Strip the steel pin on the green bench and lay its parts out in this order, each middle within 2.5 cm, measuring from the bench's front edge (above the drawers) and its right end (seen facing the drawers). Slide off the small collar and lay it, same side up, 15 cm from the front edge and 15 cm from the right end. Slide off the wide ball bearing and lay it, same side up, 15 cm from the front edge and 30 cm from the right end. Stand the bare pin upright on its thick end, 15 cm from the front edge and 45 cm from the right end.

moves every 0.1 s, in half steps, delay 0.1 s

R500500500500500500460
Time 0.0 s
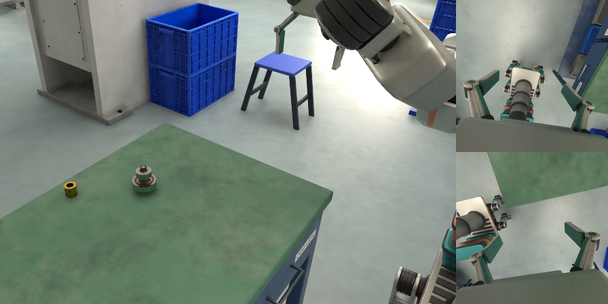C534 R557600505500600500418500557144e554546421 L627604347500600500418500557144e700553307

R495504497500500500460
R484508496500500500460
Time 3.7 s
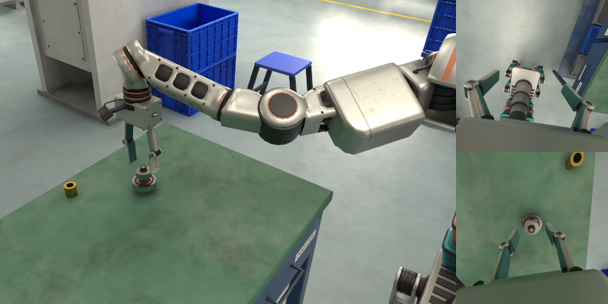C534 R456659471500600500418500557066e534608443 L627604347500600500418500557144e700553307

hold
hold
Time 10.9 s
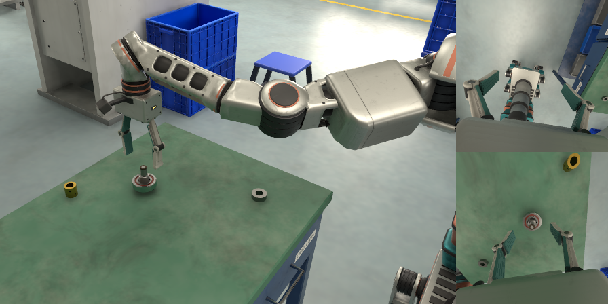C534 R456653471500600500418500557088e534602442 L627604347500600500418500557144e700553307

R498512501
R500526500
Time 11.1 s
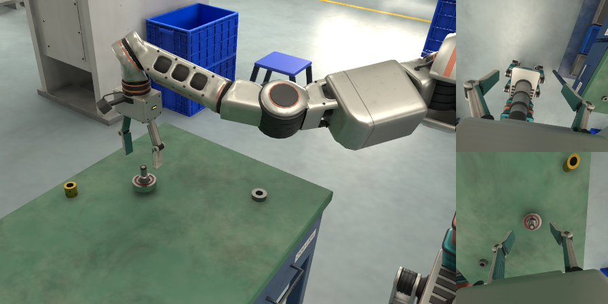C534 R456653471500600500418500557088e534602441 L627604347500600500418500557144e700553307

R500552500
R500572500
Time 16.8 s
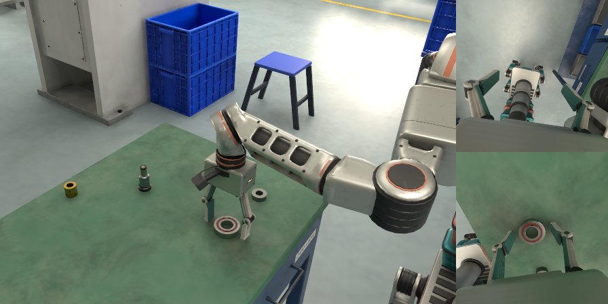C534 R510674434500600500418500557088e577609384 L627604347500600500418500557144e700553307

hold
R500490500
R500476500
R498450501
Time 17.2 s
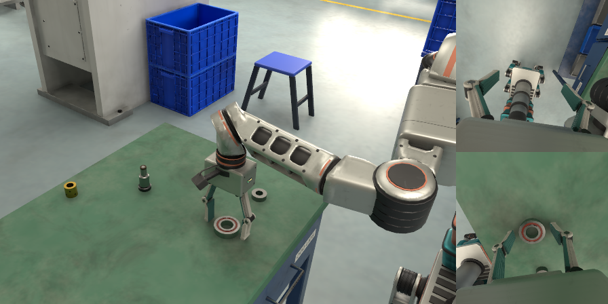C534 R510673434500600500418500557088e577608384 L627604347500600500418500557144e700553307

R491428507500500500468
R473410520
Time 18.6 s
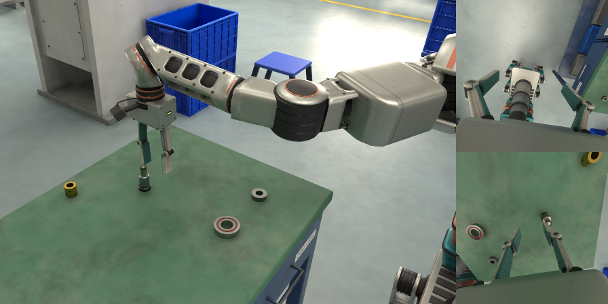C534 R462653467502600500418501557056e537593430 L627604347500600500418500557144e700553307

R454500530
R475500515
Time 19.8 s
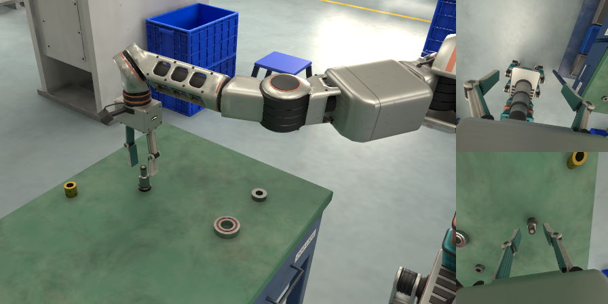C534 R456663471500600500418500557056e534599439 L627604347500600500418500557144e700553307

R500550500
R500536500
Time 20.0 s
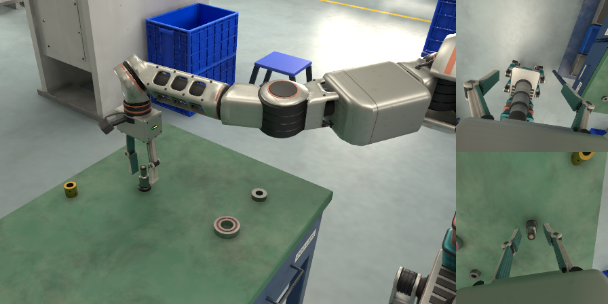C534 R456668471500600500418500557056e534602440 L627604347500600500418500557144e700553307

R500520500
R500510500
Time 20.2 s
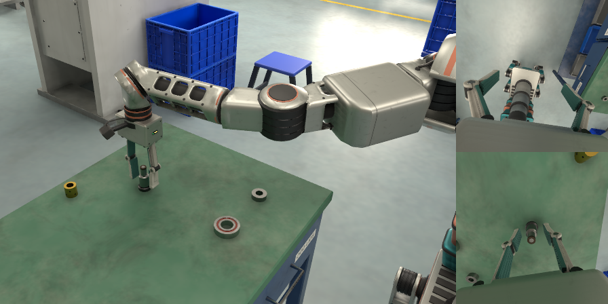C534 R456670471500600500418500557056e534603440 L627604347500600500418500557144e700553307

hold
R500500500501500502460
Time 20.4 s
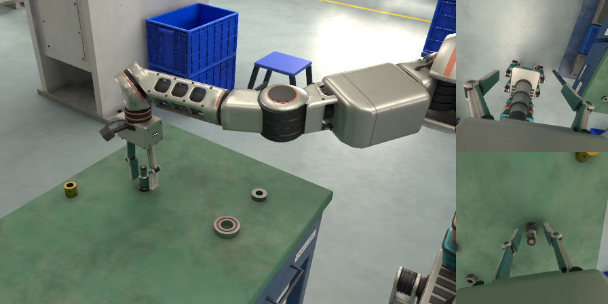C534 R456671471500600500418500557056e534603440 L627604347500600500418500557144e700553307

R500500500500500500460
R500500500500500500460
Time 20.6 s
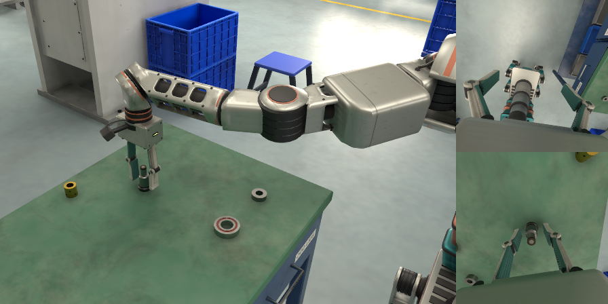C534 R456670471500600500418500557036e534603439 L627604347500600500418500557144e700553307

R500500500500500500464
hold
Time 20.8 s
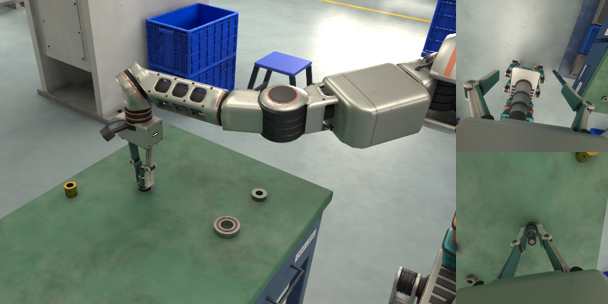C534 R456670471500600500418500557025e534603440 L627604347500600500418500557144e700553307

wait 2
R500492500
R500482500
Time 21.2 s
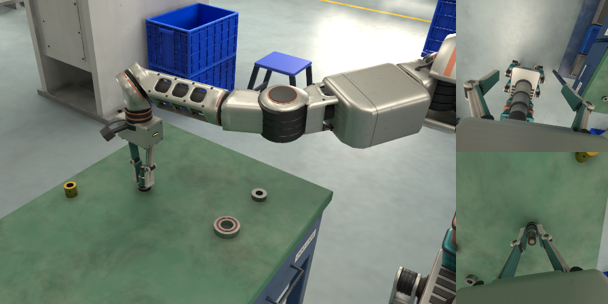C534 R456670471500600500418500557025e534603439 L627604347500600500418500557144e700553307

R500462500
R502448499
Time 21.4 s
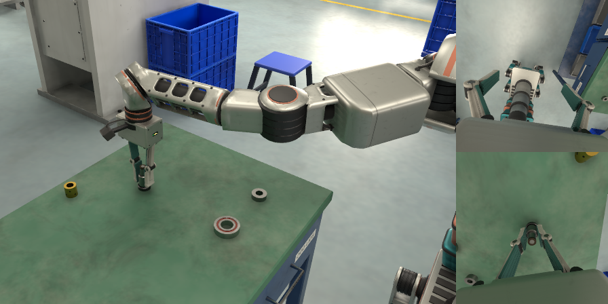C534 R456670471500600500418500557025e534603439 L627604347500600500418500557144e700553307

R500446500
R500458500
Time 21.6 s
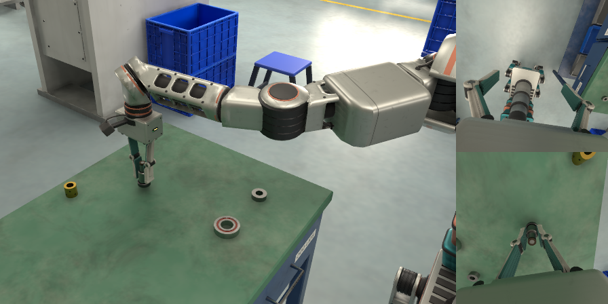C534 R456665471500600500418500557025e534600438 L627604347500600500418500557144e700553307

R500474500
R500488500
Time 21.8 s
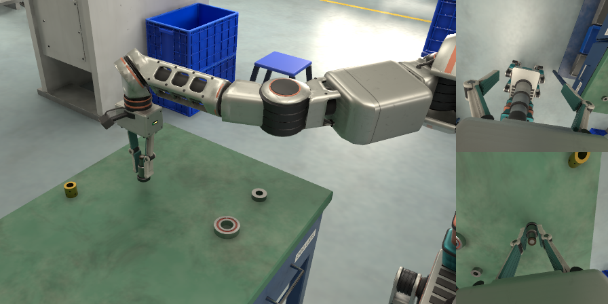C534 R456661471500600500418500557025e534598439 L627604347500600500418500557144e700553307

hold
hold
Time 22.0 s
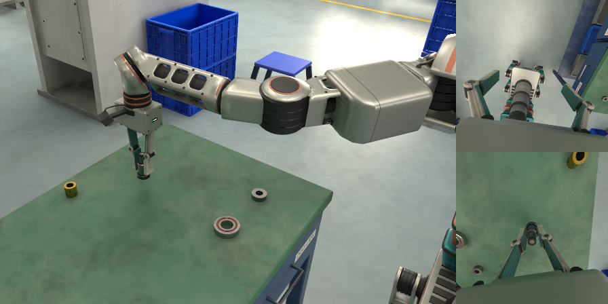C534 R456661471500600500418500557025e534598439 L627604347500600500418500557144e700553307

hold
R507498488
R515498471
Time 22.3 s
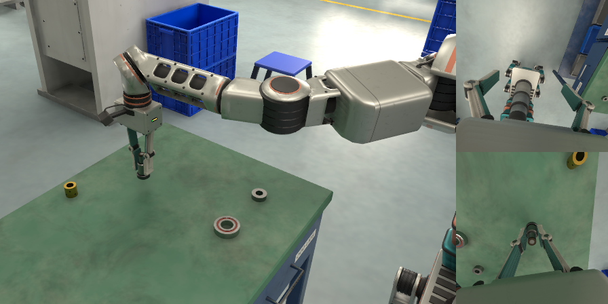C534 R456661471500600500418500557025e534598439 L627604347500600500418500557144e700553307

R527498440
R540498414e533498405
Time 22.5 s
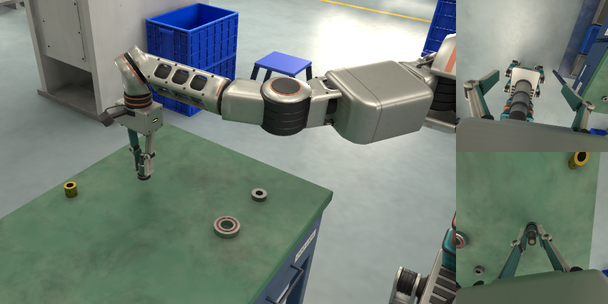C534 R457661469499600500418500557025e535598436 L627604347500600500418500557144e700553307

R552498391
R558498377
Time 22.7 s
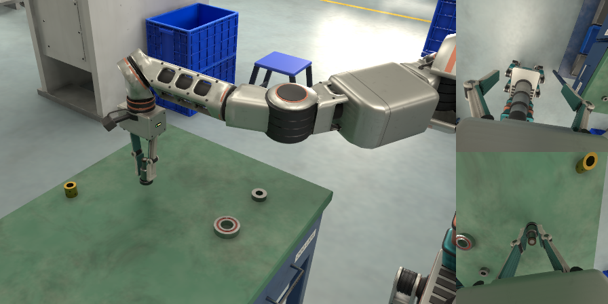C534 R460661463499600500418499557025e537598429 L627604347500600500418500557144e700553307

R561498372
R562498370
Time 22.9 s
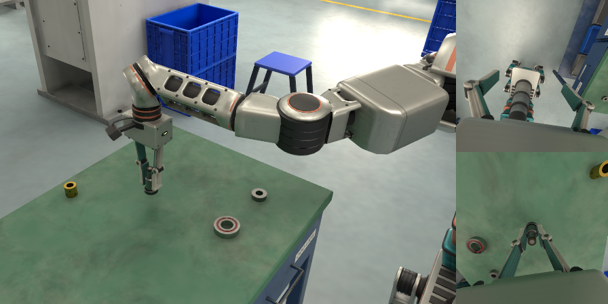C534 R464661453499600500418499557025e542598418 L627604347500600500418500557144e699553307

R562498370
R562498368
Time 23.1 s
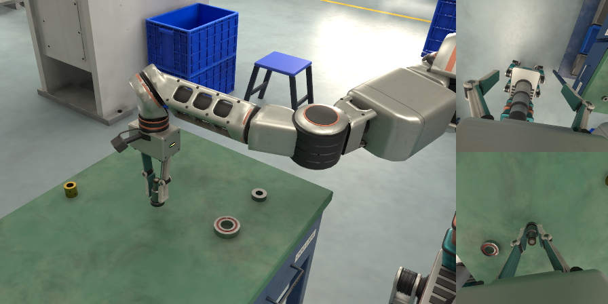C534 R470661442499600500418499557025e548599409 L627604347500600500418500557144e699553307

R562502368
R561506370
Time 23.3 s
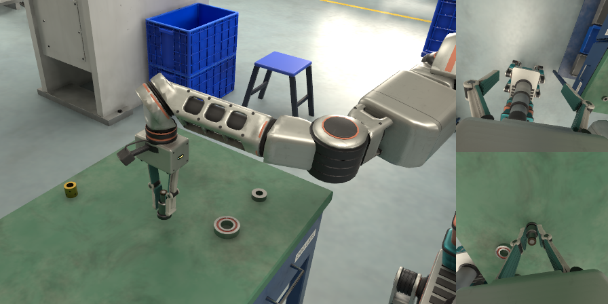C534 R476660429499600500418499557025e558600397 L627604347500600500418500557144e700553307

R560516375499498498500e571514436
R555526386e566516446
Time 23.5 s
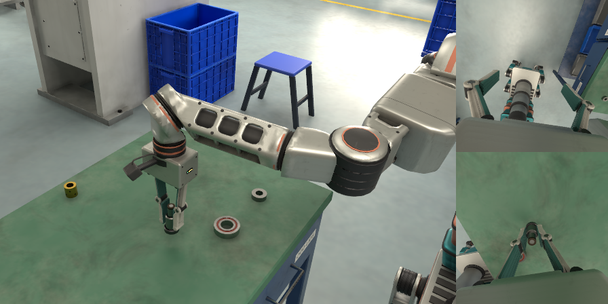C534 R482661418499600500418499557025e564602392 L627604347500600500418500557144e700553307

R540538416
R525544449
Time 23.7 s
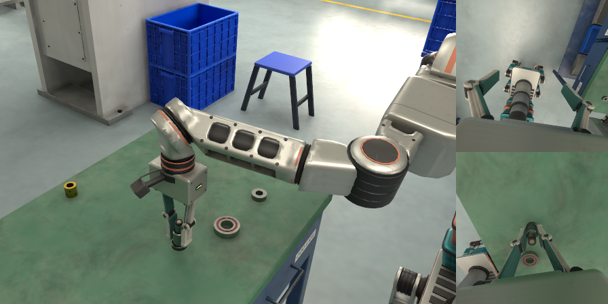C534 R485663410499600500417499556025e567602389 L627604347500600500418500557144e699553307

R510540476
R504532491500500500531
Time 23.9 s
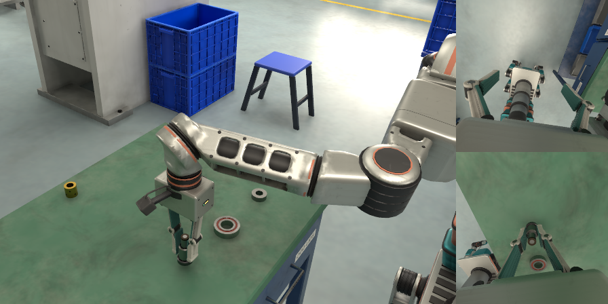C534 R488668404500600500417500556025e571606387 L627604347500600500418500557144e700553307

R501518498
R502508499500500500500
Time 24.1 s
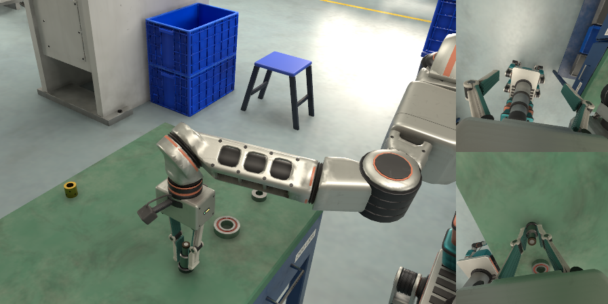C534 R488670404500600500417500556035e571608387 L627604347500600500418500557144e700553307

hold
hold
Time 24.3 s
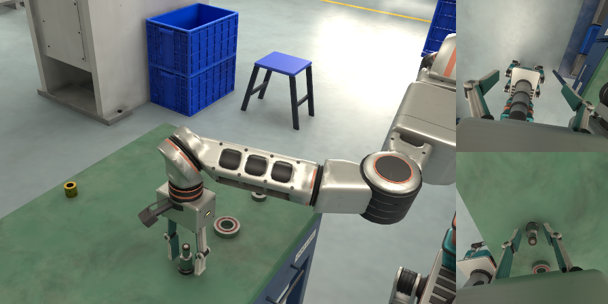C534 R489671404500600500417500556056e571608387 L627604347500600500418500557144e700553307

hold
R500500500
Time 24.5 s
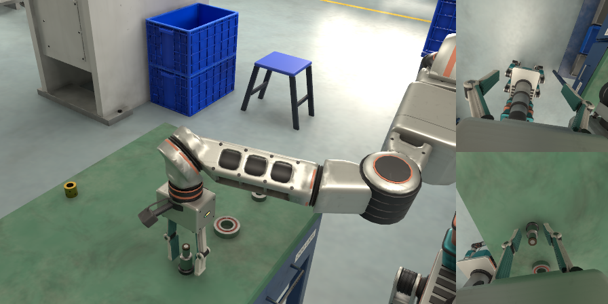C534 R489671404500600500417500556056e571608387 L627604347500600500418500557144e700553307

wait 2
R500488500
R500470500
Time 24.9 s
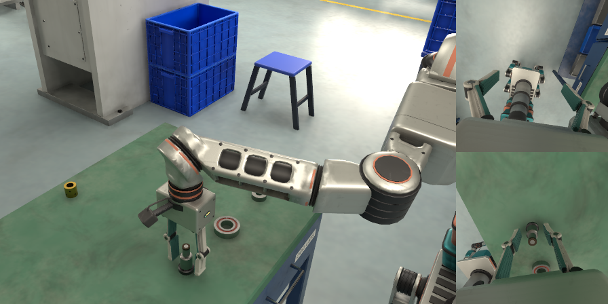C534 R489671404500600500417500556056e571608387 L627604347500600500418500557144e700553307

R500438500
R500412500
